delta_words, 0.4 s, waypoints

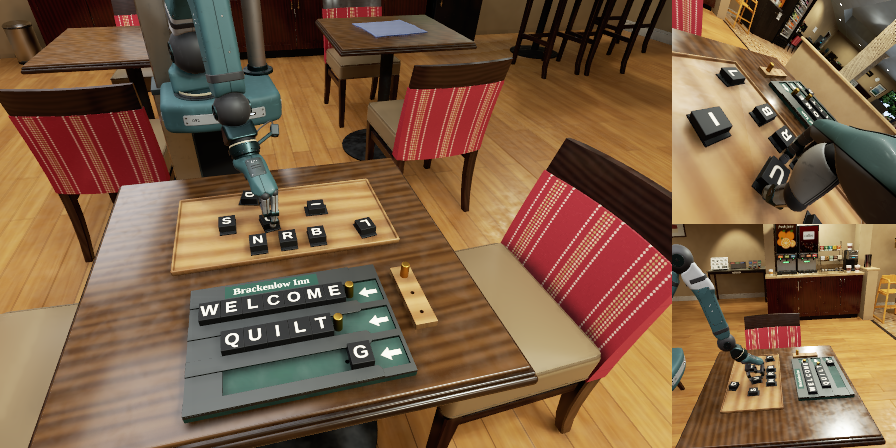R -143 542 709, 2 100 1, 45 0 -89, 23, tips 15 20 125, 15 72 126, 6 44 64. Camera 1328, 1 62 78, 100 -1 0

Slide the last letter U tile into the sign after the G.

R up 20 tipaway 2 cw 6 tipright 4 open 10t500493500i500509500m500499507
